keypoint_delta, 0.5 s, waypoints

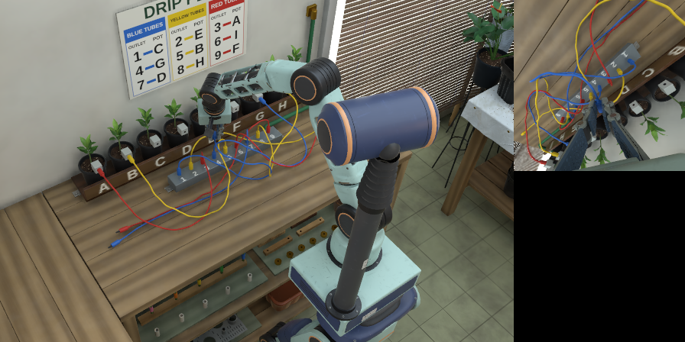R -86 1293 1348, -3 94 34, -99 1 -11, 12. Base. Camera 1486, 3 73 68, 100 -4 0

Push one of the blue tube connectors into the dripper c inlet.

R377514454459500500487500489 B500500500
